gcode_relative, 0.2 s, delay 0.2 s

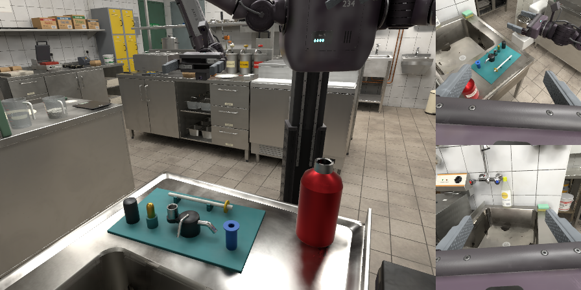R 422 -412 1225, 98 -20 -7, -20 -98 2, 110. L 327 -37 1368, 29 -82 -50, -95 -32 -1, 110. Base. Camera 1079 -287 1299, -92 -9 -38, -8 100 -3

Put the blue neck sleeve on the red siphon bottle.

T1 G91 G1 X-2.8 Y4.3 Z2.3
T2 G91 G1 X-3.0 Y4.7 Z0.9 A-0.2 B-0.1 C0.0 S110.0
M100 (base) 16.2 -11.8 -2.6
